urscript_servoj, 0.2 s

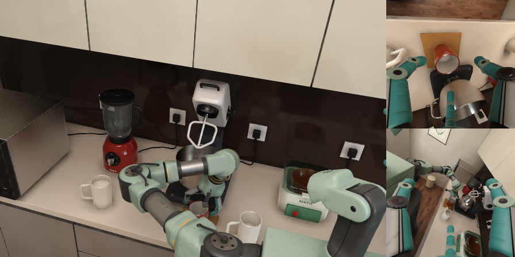R joints 87 35 -10 110 -87 106 -114, 323 -117 608, -6 95 -30, 100 4 -5, 142, tips 0 -82 147, 71 41 147, -71 41 147. L joints 78 58 -76 122 119 -136 51, 456 350 171, 19 30 -94, -53 83 16, 103, tips 0 59 146, 51 -30 147, -51 -30 147. Torso joints 473. Camera -455 176 1031, 83 21 -52, 28 -96 6
servoj([1.5191, 0.6054, -0.1798, 1.9212, -1.5160, 1.8482, -1.9881]) # right
rq_move(0) # right
set_thumb([0.000, -0.082, 0.147]) # right
set_index([0.071, 0.041, 0.147]) # right
set_middle([-0.071, 0.041, 0.147]) # right
servoj([1.3673, 1.0169, -1.3205, 2.1331, 2.0853, -2.3716, 0.8905]) # left
rq_move(71) # left
set_thumb([0.000, 0.059, 0.146]) # left
set_index([0.051, -0.030, 0.147]) # left
set_middle([-0.051, -0.030, 0.147]) # left
set_torso([0.473])

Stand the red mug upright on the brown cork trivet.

servoj([1.5191, 0.6054, -0.1807, 1.9202, -1.5166, 1.8485, -1.9891]) # right
servoj([1.4399, 1.0305, -1.3605, 2.1795, 2.1668, -2.3970, 0.9522]) # left
rq_move(70) # left
set_middle([-0.052, -0.031, 0.146]) # left
